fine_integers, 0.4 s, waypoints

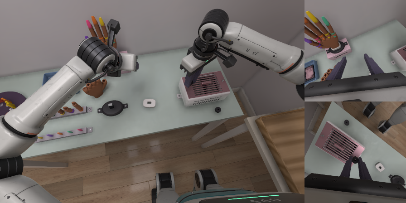R 528 13 125, 0 0 -100, -55 84 0, 23. L 590 268 181, 55 -11 -83, -19 -98 0, 70. Camera 214 187 642, 42 -2 -91, -7 -100 -2
52842,1290,12526,-8957,30111,31,2319,59034,26788,18078,29351,-2821,9030,6987

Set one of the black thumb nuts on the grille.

52853,1244,11652,-9198,29977,-1,3,59028,26764,18094,29349,-2823,9031,6987
